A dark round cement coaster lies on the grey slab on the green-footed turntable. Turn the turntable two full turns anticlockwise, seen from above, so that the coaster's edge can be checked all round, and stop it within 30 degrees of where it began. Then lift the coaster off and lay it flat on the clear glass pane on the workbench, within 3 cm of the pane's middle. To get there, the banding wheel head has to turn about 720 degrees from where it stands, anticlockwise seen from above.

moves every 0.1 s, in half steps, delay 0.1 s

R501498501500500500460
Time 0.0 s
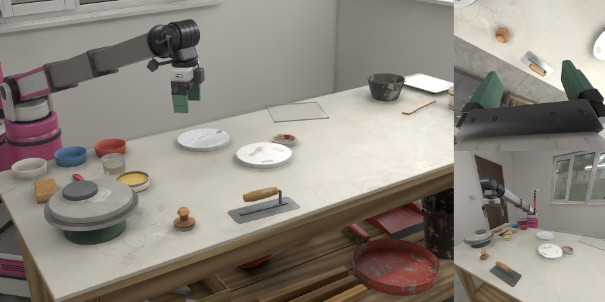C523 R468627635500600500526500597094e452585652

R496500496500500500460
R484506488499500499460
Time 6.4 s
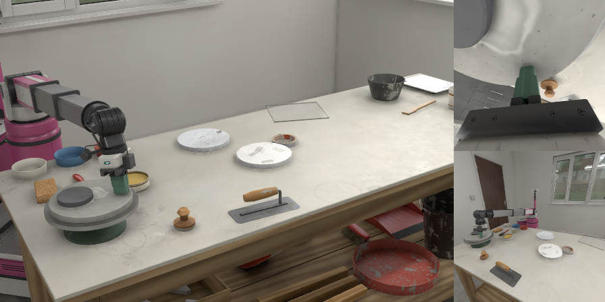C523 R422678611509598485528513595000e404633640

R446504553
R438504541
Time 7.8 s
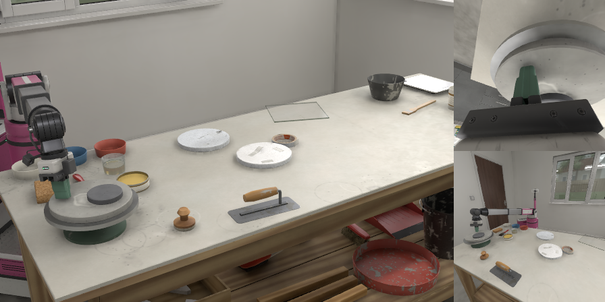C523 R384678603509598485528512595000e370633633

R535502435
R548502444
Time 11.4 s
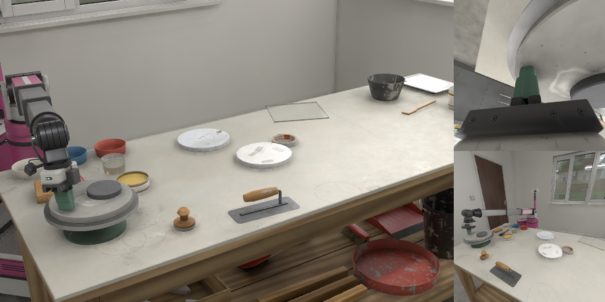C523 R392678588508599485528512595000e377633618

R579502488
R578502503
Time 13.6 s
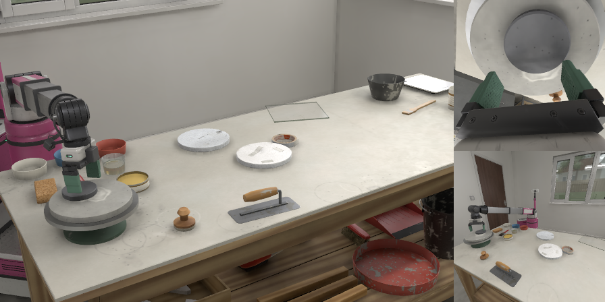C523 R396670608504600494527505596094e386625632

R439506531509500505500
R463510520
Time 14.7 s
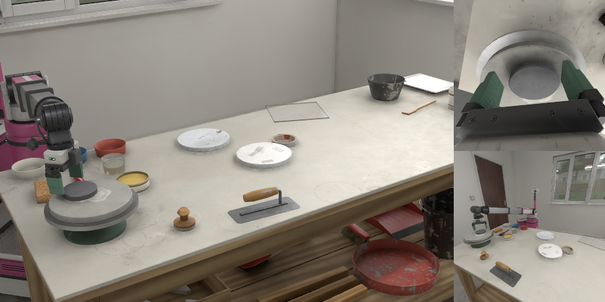C523 R385673614500600500527500596094e375628637

R504506501
R503508503
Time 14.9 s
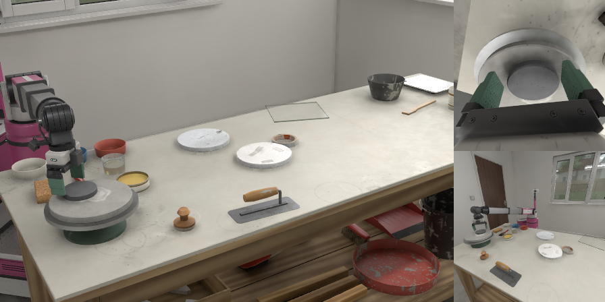C523 R386674614500600501527500596094e376629637

R501508501
R500508503
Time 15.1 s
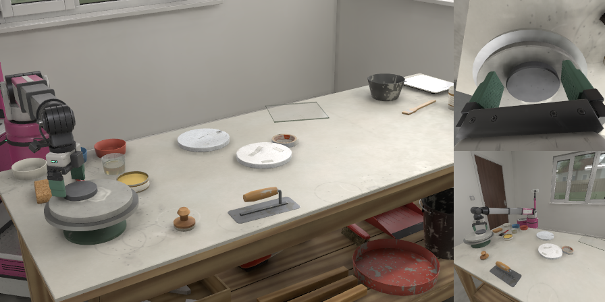C523 R386675614500600501527500596094e376630637

R500508503
R501508501
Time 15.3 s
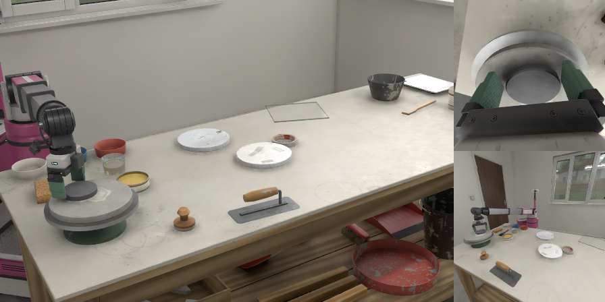C523 R386676615500600501527500596094e376631637

R501506501
R501502501
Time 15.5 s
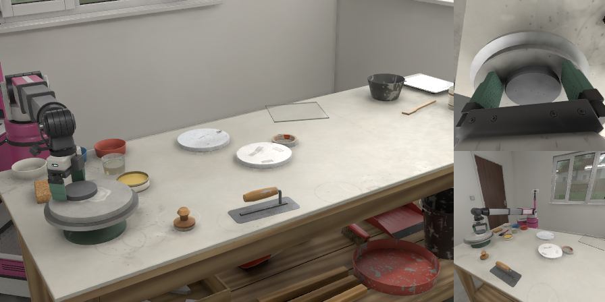C523 R386678614500600501527500596094e376632637

R500500503500500500460
R501498501500500500460
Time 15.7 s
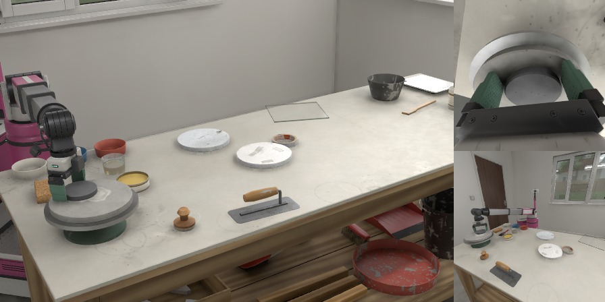C523 R386678614500600501527500596094e376633637

R501496501500500500460
R501496501500500500460
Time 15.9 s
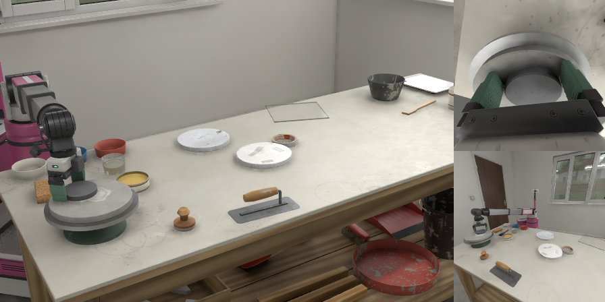C523 R386678614500600501527499596089e376633637

R500496503500500500490
R500496503500500500490
R501496501500500500490
R501496501
hold
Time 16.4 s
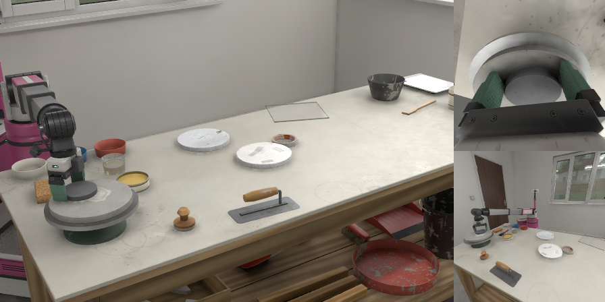C523 R386678614500600501527499596089e376633637

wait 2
R502480504
R508464510
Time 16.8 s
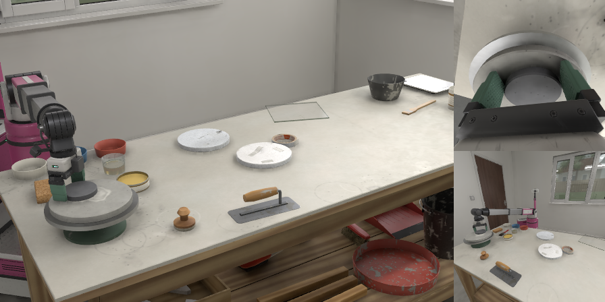C523 R386678614500600501527499596089e376633637

R521446527
R538440548
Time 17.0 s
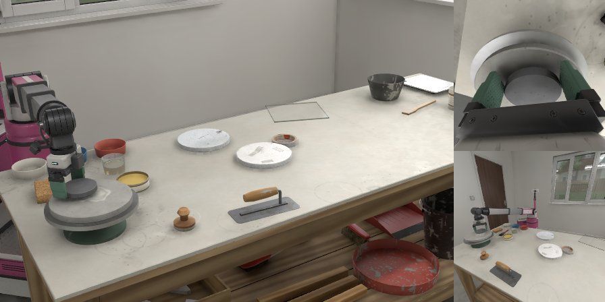C523 R386675615500600501527499596089e376630637

R554450568499500499500
R566464582
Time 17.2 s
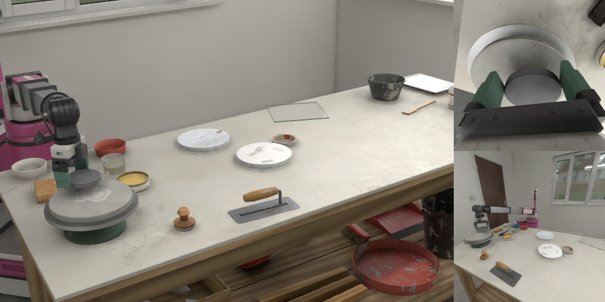C523 R390669620500600501527499596089e379625641

R571480589
R573488589
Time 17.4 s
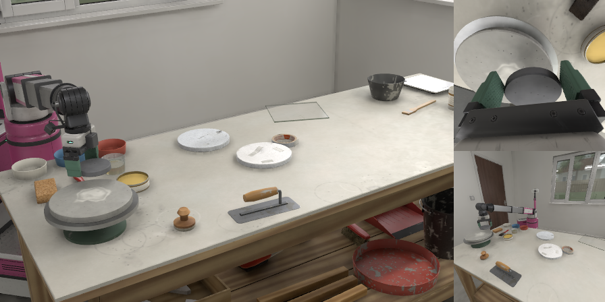C523 R396665628500600500527500596089e385622649

R573492589
R572492590
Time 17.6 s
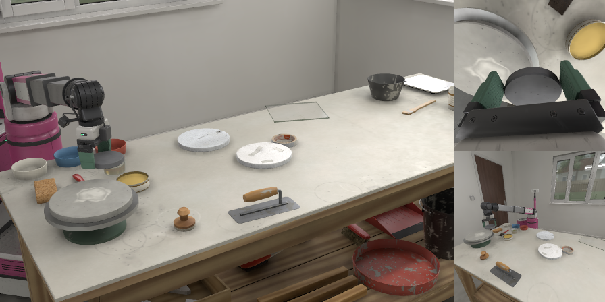C523 R404665637500600500527500596089e392621658

R572494590
R572494590
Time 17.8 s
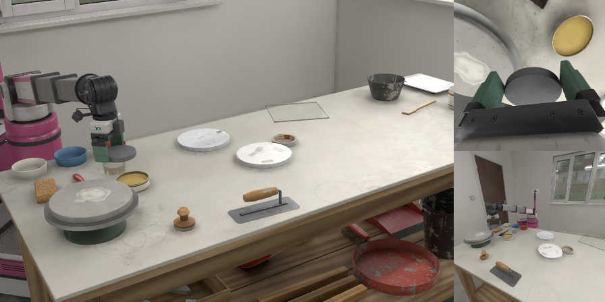C523 R411664646500600500527500596089e398621667

R572494590
R571494589
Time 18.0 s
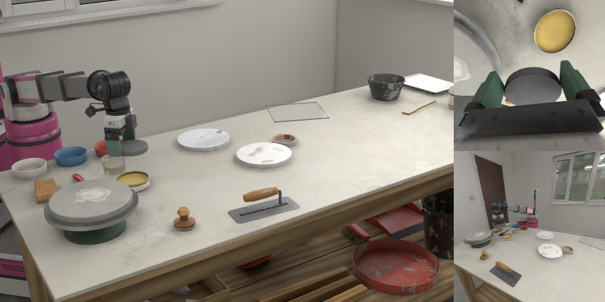C523 R419664656500600500527500596089e405621675

R571496589
R572496590
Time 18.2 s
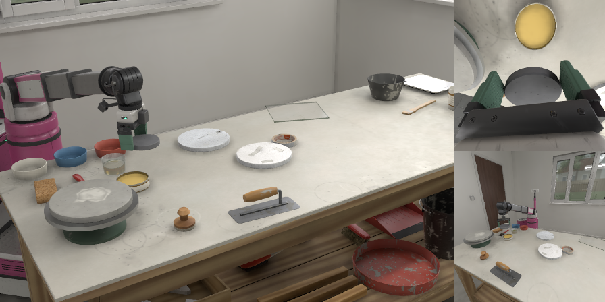C523 R426664665500600500527500596089e411621684

R572496590
R572496590
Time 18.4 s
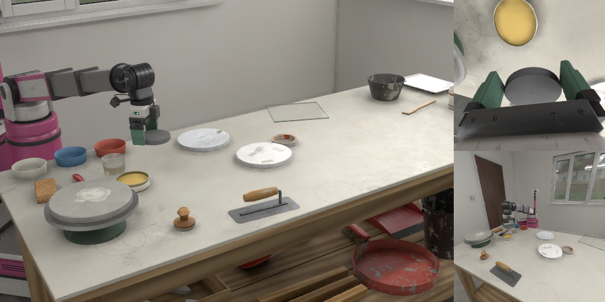C523 R434664674500600500527500596089e418621693

R571496589
R571496589
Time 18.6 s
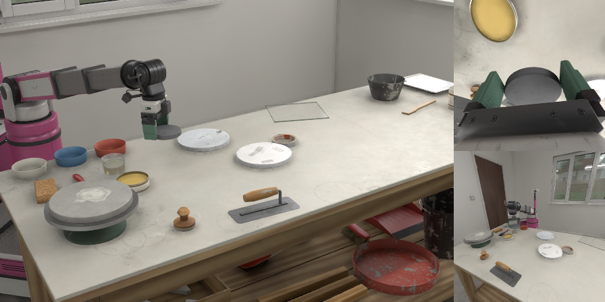C523 R442664684500600500527500596089e425621701

R572498587
R573498589
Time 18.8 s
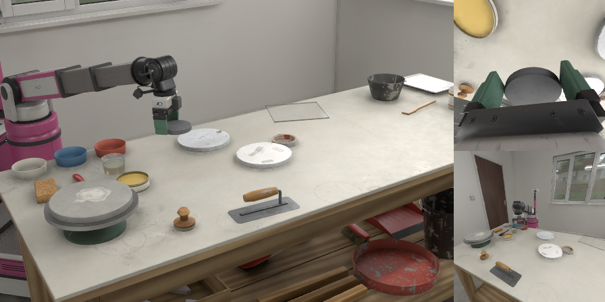C523 R449664693500600500527500596089e431621709

R572496590
R571496589
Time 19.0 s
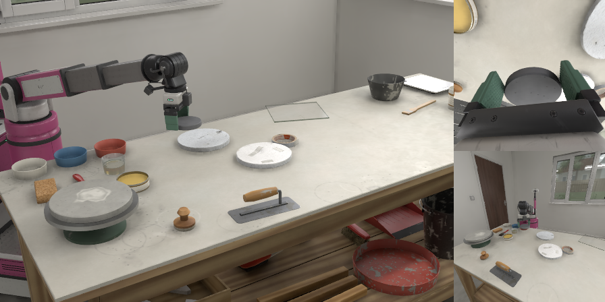C523 R457664702500600500527500596089e438621718

R571496589
R572498587
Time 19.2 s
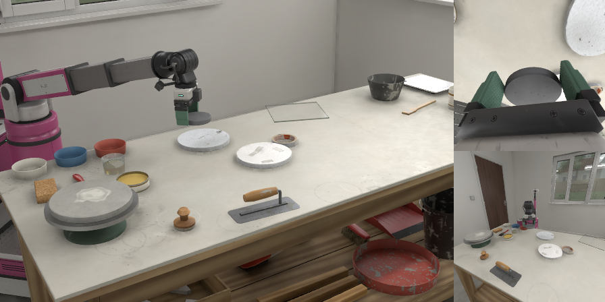C523 R464664712500600500527500596089e445621726

R572498587
R572496587
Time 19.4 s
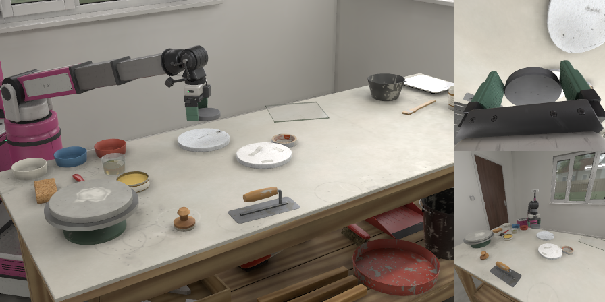C523 R471664721500600500527500596089e451621734

R571496589
R571496589
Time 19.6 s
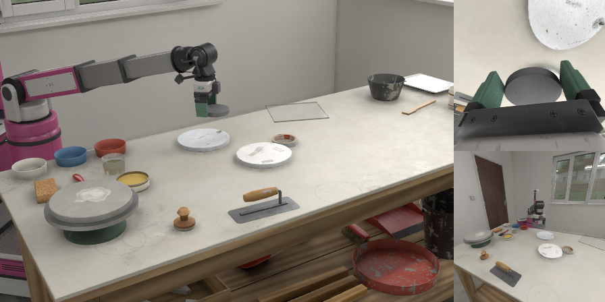C523 R479664730500600500527500596089e458621743

R571498589
R572498587
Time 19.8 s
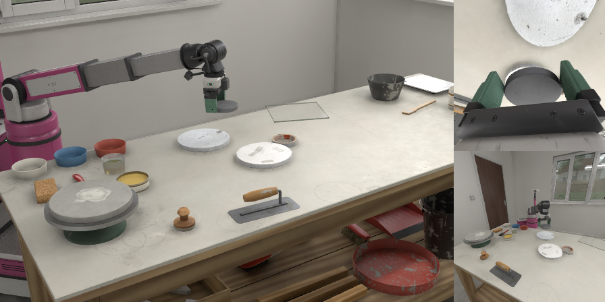C523 R486664740500600500527500596089e465621751

R572498587
R571498589
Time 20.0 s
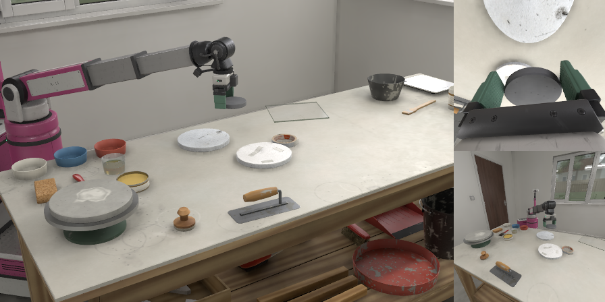C523 R494664749500600500527500596089e472621759

R571500589
R571502589
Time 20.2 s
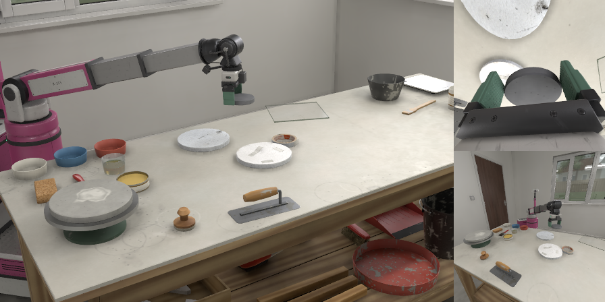C523 R501664758500600500527500596089e479621767

R572502587
R572502587
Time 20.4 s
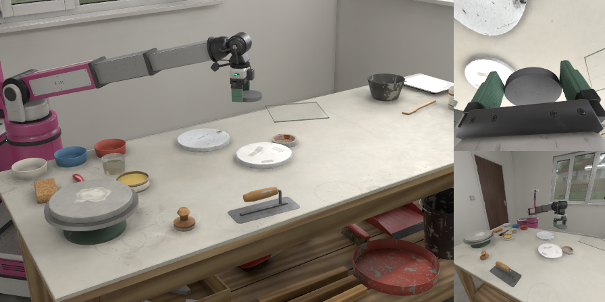C523 R509665768500600500527500596089e486621776

R570504586
R569506587
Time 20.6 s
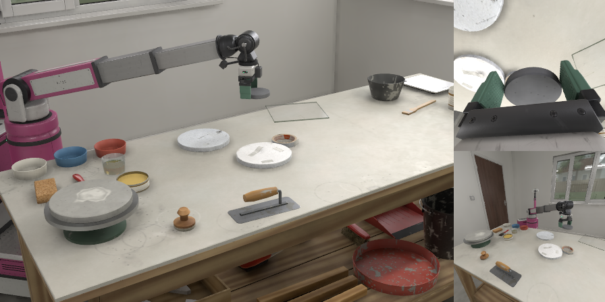C523 R516665777500600500527500596089e493622784

R571508589
R572512587
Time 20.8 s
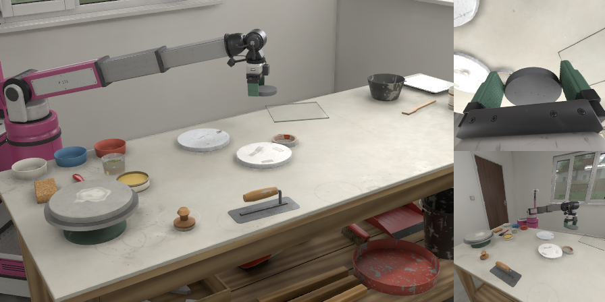C523 R524666786500600500527500596089e500622792

R570516586
R569518585
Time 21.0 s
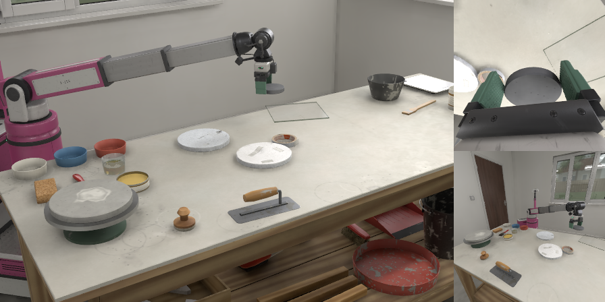C523 R531668796500600500527500596089e507624800

R568522583
R566530582
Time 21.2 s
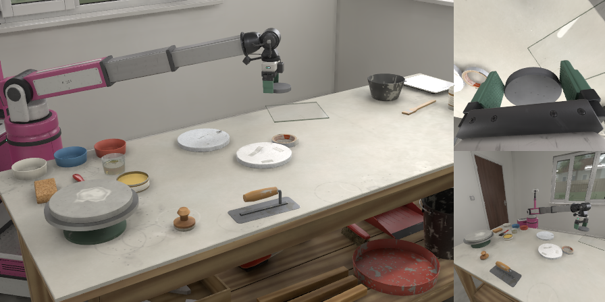C523 R539670805500600500527500596089e515626808

R563544579
R559556572
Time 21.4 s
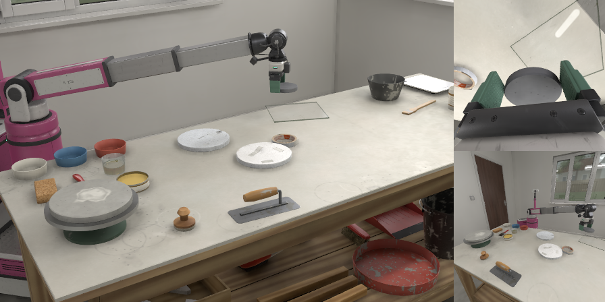C523 R546673814500600500527500596089e521629816

R550566561
R539576546
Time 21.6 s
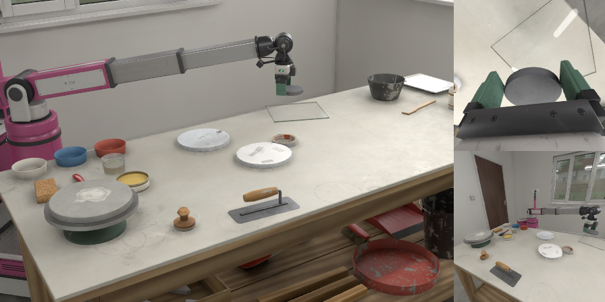C523 R552679821500600500527500596089e528634823

R524574530
R513564515
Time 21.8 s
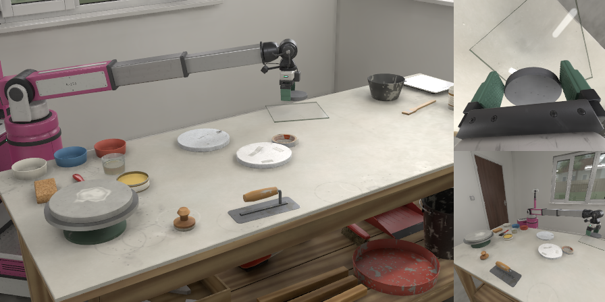C523 R556688827500600500527500596089e532642828

R506544505
R501528501
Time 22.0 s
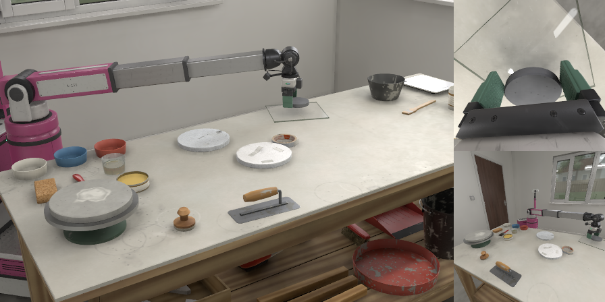C523 R558695829500600500527500596089e533648830

R500512500
hold
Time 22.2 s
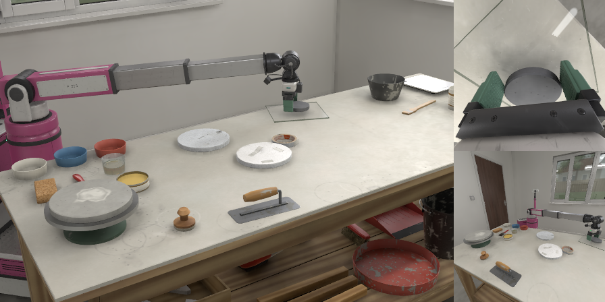C523 R558699829500600500527500596089e533652830

hold
hold
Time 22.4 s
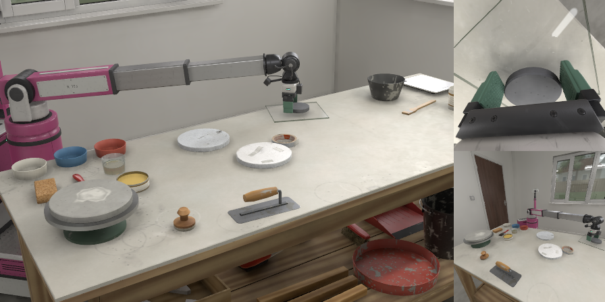C523 R558699829500600500527500596089e533652830

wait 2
R498496496
R497496494
hold
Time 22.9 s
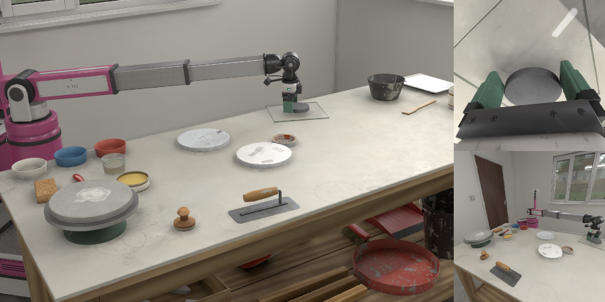C523 R558699829500600500527500596089e533652830

hold
hold
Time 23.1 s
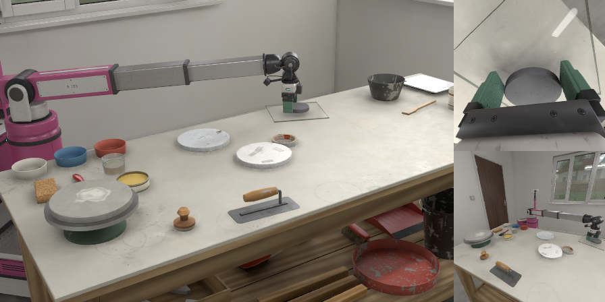C523 R558699829500600500527500596089e533652830

R500498500
R500502500
R500506500
